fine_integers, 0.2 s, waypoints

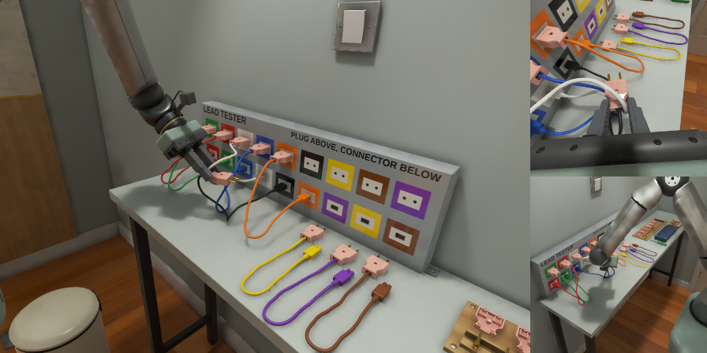R 537 -11 117, 27 -66 -70, -93 -37 -1, 26. Camera 154 -543 403, 66 63 -41, 70 -71 4
53719,-1122,11682,21149,-14328,9002,2552

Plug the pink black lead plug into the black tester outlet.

53273,334,10581,20595,-14889,8771,1578
